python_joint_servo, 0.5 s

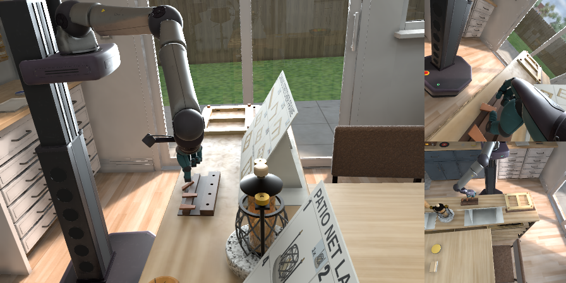R joints 25 94 -48 58 -110 -90 2, 406 -313 44, 0 0 -100, -17 98 0, 18, tips 17 23 106, 17 68 108, 6 44 74, -10 40 66, -21 39 59. Torso joints 917. Base. Camera 518 -1178 552, -3 91 -42, 100 0 -7
arm.servo_j([0.435, 1.634, -0.845, 1.016, -1.918, -1.576, 0.035])
arm.gripper.move(0.018)
arm.move_thumb(0.017, 0.023, 0.106)
arm.move_index(0.017, 0.068, 0.108)
arm.move_middle(0.006, 0.044, 0.074)
arm.move_ring(-0.010, 0.040, 0.066)
arm.move_little(-0.021, 0.039, 0.059)
torso.move(0.917)
base.move(0.000, 0.000, 0.000)

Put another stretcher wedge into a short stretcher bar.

arm.servo_j([0.469, 1.696, -0.825, 0.956, -1.886, -1.543, 0.075])
arm.gripper.move(0.015)
arm.move_thumb(0.017, 0.025, 0.106)
arm.move_middle(0.006, 0.044, 0.075)
